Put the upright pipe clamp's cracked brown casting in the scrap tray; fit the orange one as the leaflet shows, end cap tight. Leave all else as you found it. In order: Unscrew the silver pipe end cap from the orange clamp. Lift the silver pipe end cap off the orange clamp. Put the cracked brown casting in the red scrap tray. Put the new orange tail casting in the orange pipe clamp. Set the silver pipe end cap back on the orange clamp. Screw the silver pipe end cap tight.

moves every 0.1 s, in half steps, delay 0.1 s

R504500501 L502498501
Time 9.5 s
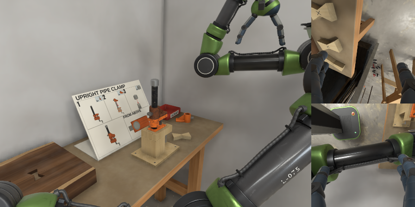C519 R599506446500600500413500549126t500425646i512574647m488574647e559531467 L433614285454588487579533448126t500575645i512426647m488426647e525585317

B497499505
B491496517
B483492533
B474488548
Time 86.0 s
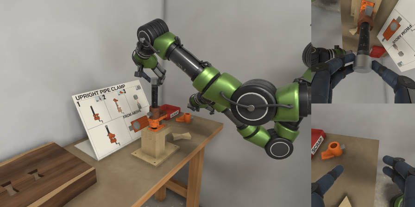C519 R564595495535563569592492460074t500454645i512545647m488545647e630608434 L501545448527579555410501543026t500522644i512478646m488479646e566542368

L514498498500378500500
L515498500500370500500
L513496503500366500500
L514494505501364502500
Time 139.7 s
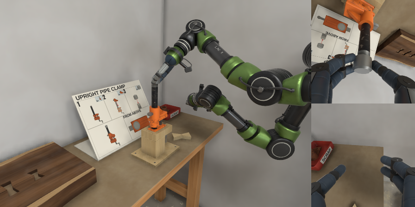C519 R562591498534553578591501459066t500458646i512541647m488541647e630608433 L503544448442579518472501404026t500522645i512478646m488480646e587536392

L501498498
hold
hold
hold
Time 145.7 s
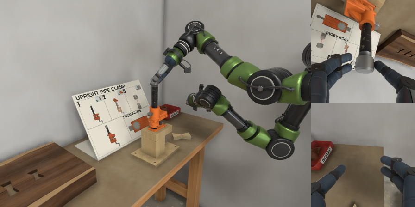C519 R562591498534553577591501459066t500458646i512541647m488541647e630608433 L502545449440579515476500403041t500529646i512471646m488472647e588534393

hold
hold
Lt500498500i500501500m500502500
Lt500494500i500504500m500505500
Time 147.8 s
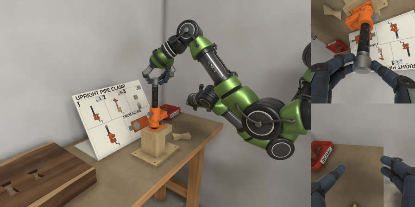C519 R561591498534553577591501459066t500458646i512541647m488541647e630608433 L502545448484580558404501473027t500521644i512477646m488478646e578554376

L493496498504614501500
L496496499504596501500
L496496499504580499500
L499496498504554499500
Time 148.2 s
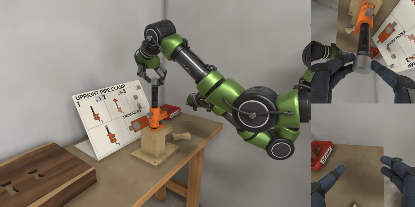C519 R561591498534553578591501459066t500458646i512541647m488541647e630608433 L501545448525580555409501541027t500521645i512477646m488478646e567542368

hold
L503496497
hold
hold
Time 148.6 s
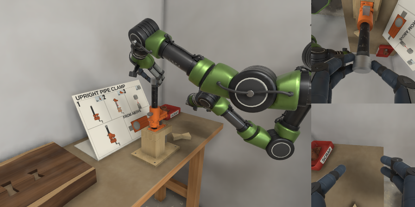C519 R561591498534553577591501459066t500458646i512541647m488541647e630608433 L501545448538579549421501561027t500521645i512477646m488478646e563530367

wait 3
L503494497
hold
hold
L505494496501496502500t500491498i500509498m500508498
L505494496501488502500t500497499i500503499m500503499
L507494494501468502500t500501500i500499500m500499500
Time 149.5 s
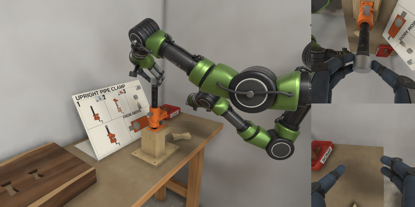C519 R561591498534553577591501459066t500458646i512541647m488541647e630608433 L501545448537579549420501560028t500522645i512477646m488478646e563531367

L507496494500446500500t500502500i500498500m500498500
L511496495500418500500t500503500i500496500m500497500
L513498494500398500500t500503500i500496500m500496500
L513500496500384500500t500502499i500498500m500497500
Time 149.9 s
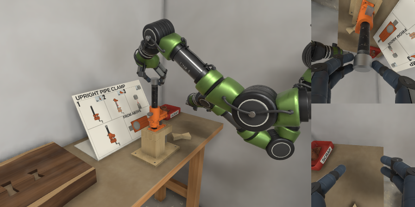C519 R562591498534553577591501459066t500458646i512541647m488541647e630608433 L501544448519579558405501531034t500525645i512474646m488475647e567543368

L514498498500378500500
L513498501500376500500
L511498501498376501500
L511498501498376501500
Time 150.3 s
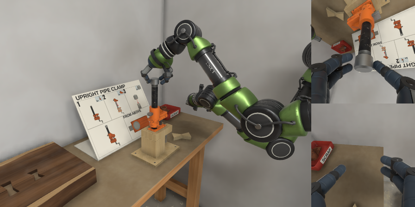C519 R562591498534553577591501459066t500458646i512541647m488541647e630608433 L502544448478579558407501463038t500527644i512472646m488473647e578555375

L511498503496378501500
L509498504497388503500
L508498506496398501500
L507498504496416501500
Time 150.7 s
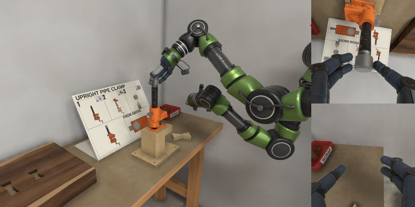C519 R562591498534553577591501459066t500458646i512541647m488541647e630608433 L502544448447579531450501413038t500527644i512472646m488473647e586548387

L506496500498444501500
hold
Lt500499501
hold
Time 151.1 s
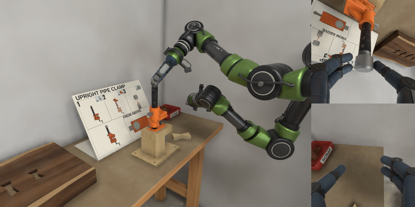C519 R562591498534553577591501459066t500458646i512541647m488541647e630608433 L503544449440579513479500402038t500527644i512472646m488473647e588532393

hold
L503498497
hold
Lt500501500i500505500m500505500
hold
Lm500505500
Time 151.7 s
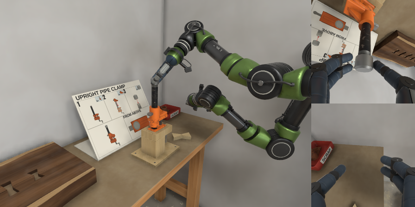C519 R562591498534553577591501459066t500458646i512541647m488541647e630608433 L503544448440579513479500402037t500527645i512473646m488473647e588531393

Lt500499500i500501500m500501500
Lt500490498i500505499m500505499
Lt500495500i500502500m500501500
Lt500497499m500503499
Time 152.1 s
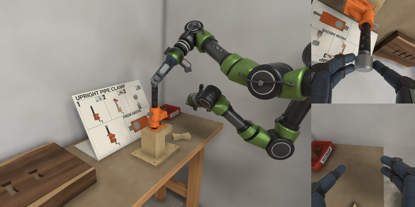C519 R562591498534553577591501459066t500458646i512541647m488541647e630608433 L503544448440579513479500402030t500525645i512478646m488478646e588531393

Lt500489496i500509497m500510497
Lt500480492i500516495m500517494
hold
L503498497500508500500t500481493i500515495m500517495
L501498496500532500500
L500498492500560500500m500516495
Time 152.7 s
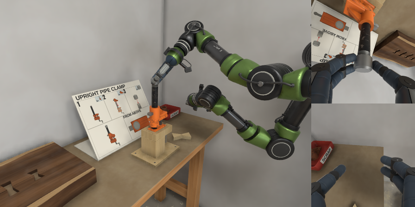C519 R562591498534553577591501459066t500458646i512541647m488541647e630608433 L503544449440579514477500403027t500523644i512479646m488480646e588532393

L499498488501580502500t500483494i500514496m500515495
L496498487501602502500i500513496m500514495
L494498487501620502500t500484495
L492498488501634502500
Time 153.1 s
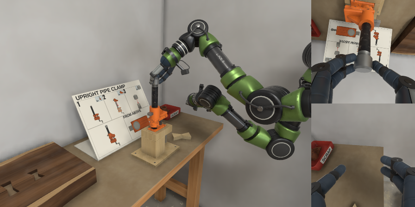C519 R562591498534553577591501459066t500458646i512541647m488541647e630608433 L502544448454579540435501424027t500524644i512479646m488480646e586548387

L491498490501640502500i500512496
L490498493501640502500t500485495m500513495
L488498495502638501500
L491498496504620501500
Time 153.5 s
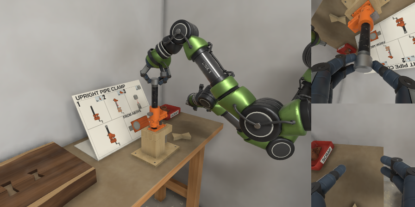C519 R561591498534553578591501459066t500458646i512541647m488541647e630608433 L502544448496580560400500493027t500524644i512479646m488480646e576554374

L493496498504602501500
L494496500504586499500
L496496501502570499500
L499496498502544499500
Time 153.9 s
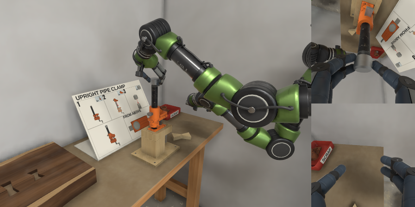C519 R562591498534553578591501459066t500458646i512541647m488541647e630608433 L501544448531579552413501550027t500524644i512479646m488480646e566540368

hold
hold
hold
hold
L501498498502494499500t500491498i500507498m500508498
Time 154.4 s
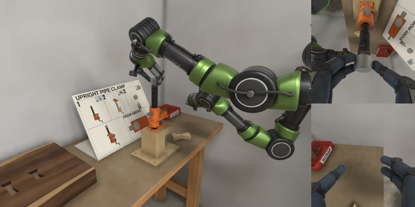C519 R562591498534553577591501459066t500458646i512541647m488541647e630608433 L501544448538579548421500561027t500524644i512479646m488480646e563530367

L503498497502488499500t500499500i500501500m500501500
L505498496500468500500t500501500i500499500m500499500
L507498496500444500500t500502500i500497500m500497500
L511500495500416500500t500503500i500497500m500497500
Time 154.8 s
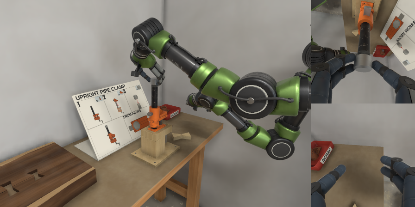C519 R562591498534553577591501459066t500458646i512541647m488541647e630608433 L501544448533579552415500553031t500525645i512478646m488477647e564534367

L513500496500396500500t500503500i500497500
L514500498500384500500t500501500
L515498500501378502500t500501500i500497500m500497500
L513498501501376502500t500501500i500497500m500497500
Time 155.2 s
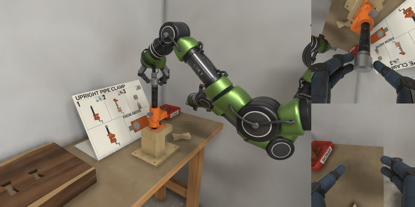C519 R562591498534553577591501459066t500458646i512541647m488541647e630608433 L502545448499579561400501498036t500528645i512475646m488475647e573552371

L511498501499376502500m500497500
L509498502498376501500
L509498504498378501500t500501501
L509496504498386501500
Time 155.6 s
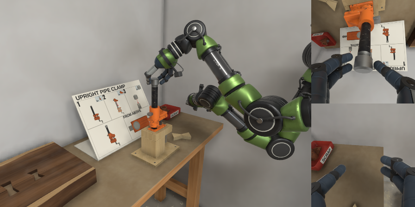C519 R562591498534553577591501459066t500458646i512541647m488541647e630608433 L502545448460579547425501434040t500529645i512472646m488472647e583554381

L507496504498398501500
L507496502496414501500
L506496498497444503500
hold
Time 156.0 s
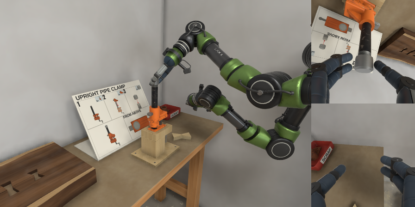C519 R562591498534553578591501459066t500458646i512541647m488541647e630608433 L502545449441579517473501404041t500530646i512472646m488472647e587538392

hold
L503498497
hold
hold
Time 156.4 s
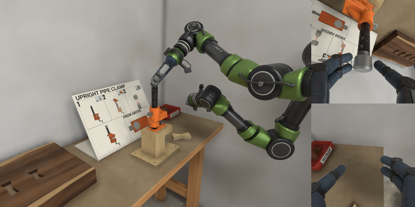C519 R562591498534553578591501459066t500458646i512541647m488541647e630608433 L502545448439579512480500402041t500530646i512472646m488472647e588532393

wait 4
L501500498
hold
hold
L503498495
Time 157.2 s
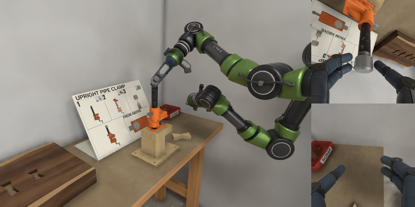C519 R562591498534553577591501459066t500458646i512541647m488541647e630608433 L502545448440579512480499402041t500530646i512472646m488472647e588532393

hold
Lt500498500i500501501m500502500
Lt500494500i500504501m500505500
Li500505500m500505500
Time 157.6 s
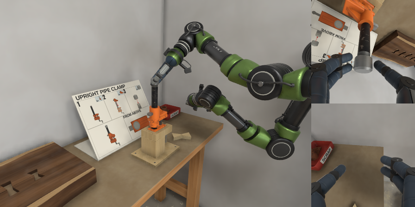C519 R562591498534553577591501459066t500458646i512541647m488541647e630608433 L502545448440579512480499402039t500529646i512472647m488473647e588532393

Lt500495500i500506500m500505500
Lt500496499i500503499m500503499
Lt500490496i500507498m500507498
Lt500486495i500509497m500509497
L501498498502520499500i500509497
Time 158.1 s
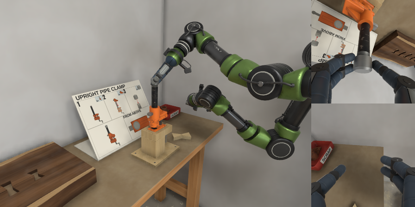C519 R562591498534553577591501459066t500458646i512541647m488541647e630608433 L502545448440579512480499402029t500524645i512477647m488478646e588532393

L501498496502546499500t500485495i500512496m500511497
L500498492502570499500i500513496m500512497
L499498488500592500500t500485495
L497498488500612500500
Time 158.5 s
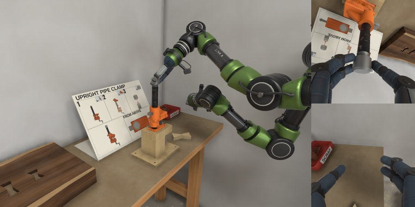C519 R562591498534553577591501459066t500458646i512541647m488541647e630608433 L502545448444579525460501408027t500522645i512477646m488478646e587542390

L495498489501628502500
L495498489502636501500
L493498491502640501500t500486496i500512497m500511497
L492498494502642501500
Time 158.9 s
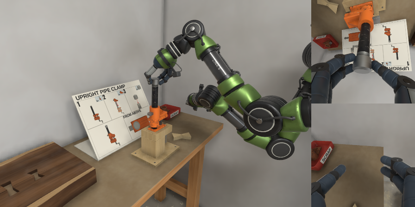C519 R562591498534553577591501459066t500458646i512541647m488541647e630608433 L502545448472580554411501454027t500522645i512477646m488478646e581555379

L493498496504632501500
L495498495504614501500t500487496i500511497m500509497
L497498497504596501500i500510497
L498498499504580499500t500488496m500508497
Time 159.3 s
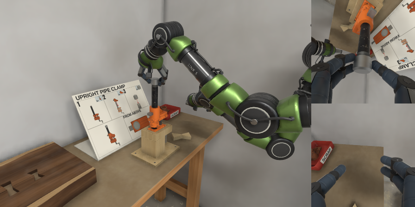C519 R561591498534553577591501459066t500458646i512541647m488541647e630608433 L501545448517579558404501527027t500523645i512478646m488479646e569547369

L499496498502554499500i500509497
L503496497502528499500
Li500510497
Lm500509497
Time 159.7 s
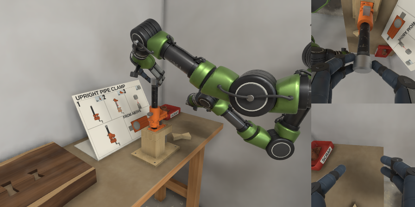C519 R562591498534553577591501459066t500458646i512541647m488541647e630608433 L501545448537579549420500560028t500523645i512478646m488479646e564532367

Lt500487496i500511497
hold
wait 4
L505496496500496500500t500491497i500508498m500507498
L505496496500488500500t500497499i500502499m500502499
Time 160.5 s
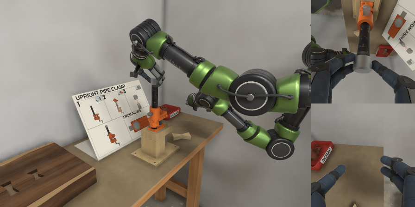C519 R561591498534553577591501459066t500458646i512541647m488541647e630608433 L501545448537579549420500560028t500523645i512478646m488479646e564532367

L507496494500468500500t500501500i500499500m500499500
L509496493500446500500t500502500i500497500m500498500
L511496495500418500500t500503500i500496500m500496500
L511498495500398500500t500503500i500495500m500495500
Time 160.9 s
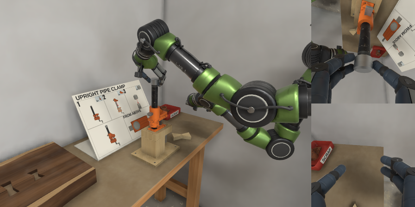C519 R561591498534553577591501459066t500458646i512541647m488541647e630608433 L501545448527579555410500543032t500526645i512476646m488477646e566540367

L512498497500384500500i500497500
L512498497500378500500t500502500m500498500
L512498499500376500500t500501500m500499500
L511498501500376500500i500499500m500499500
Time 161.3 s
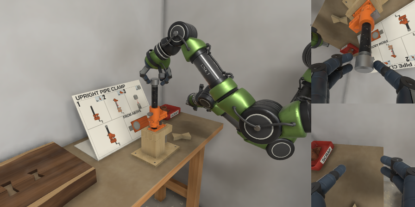C519 R562591498534553577591501459066t500458646i512541647m488541647e630608433 L502545447488579561402501480039t500529645i512472646m488473646e576555373

L511498503498376501500
L509496504498378501500t500501500
L509496504496388501500
L507496504496398501500
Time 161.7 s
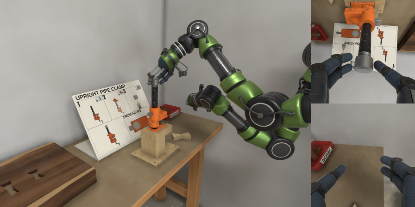C519 R562591498534553577591501459066t500458646i512541647m488541647e630608433 L503545448452579539438502421040t500529645i512472646m488472646e585552384

L507496502496416501500
L504496499498444501500
hold
hold
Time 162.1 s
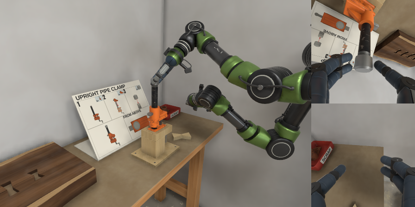C519 R562591498534553577591501459066t500458646i512541647m488541647e630608433 L503545448440579514479501402041t500530645i512472646m488472646e588534393

L503498497
hold
Lt500499500i500501500m500501500
Lt500495500i500505500m500504500
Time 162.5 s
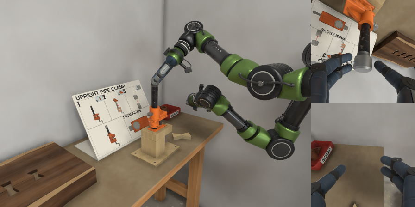C519 R561591498534553578591501459066t500458646i512541647m488541647e630608433 L503545448440579512480501402041t500530645i512472646m488472646e588532393

L503498497
Lt500495500i500505500m500504500
Lt500499500i500504500m500504500
Lt500496499m500502500
